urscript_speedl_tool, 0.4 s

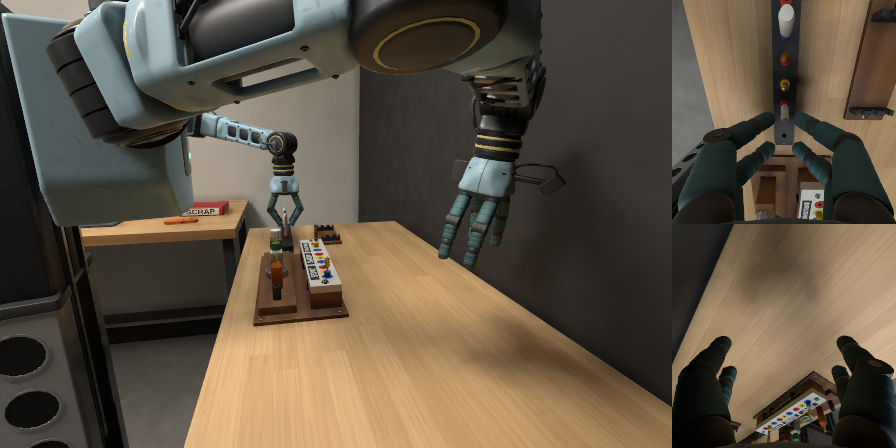R 211 158 487, -11 99 9, -64 0 -76, 110, tips 19 -63 131, 19 63 131, -19 63 131, -19 -63 131. L -151 228 949, 0 100 0, 98 0 18, 18, tips 19 17 131, 19 -17 131, -19 -18 131, -19 17 131. Base. Camera 309, 0 25 97, 100 1 0

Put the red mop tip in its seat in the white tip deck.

speedl(in_tool([0.000, 0.000, 0.000, 0.00, 0.00, 0.00]), a=5) # right
rq_move(4) # right
set_thumb([0.000, 0.000, 0.000]) # right
set_index([0.000, 0.000, 0.000]) # right
set_middle([0.000, 0.000, 0.000]) # right
set_ring([0.000, 0.000, 0.000]) # right
speedl(in_tool([0.000, -0.001, 0.017, 0.00, 0.00, 0.00]), a=5) # left
rq_move(243) # left
set_thumb([0.000, -0.012, 0.000]) # left
set_index([0.000, 0.014, 0.000]) # left
set_middle([0.000, 0.008, 0.000]) # left
set_ring([0.000, -0.012, 0.000]) # left
set_base([0.000, 0.000, 0.000])
